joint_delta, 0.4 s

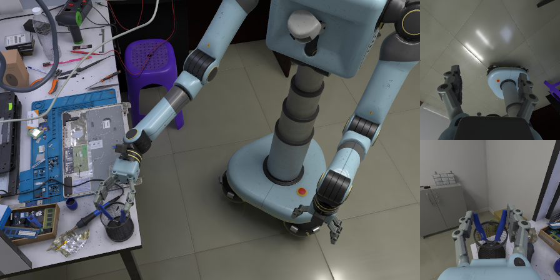R joints 42 8 40 117 -29 68, 792 -248 143, 94 35 1, 35 -94 0, 67. L joints 27 0 91 0 -115 0, 501 241 41, 0 0 -100, 0 -100 0, 104. Torso joints 417. Camera 1095 236 1117, -52 -31 -80, -52 85 1

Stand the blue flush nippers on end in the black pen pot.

R523497422574474407485
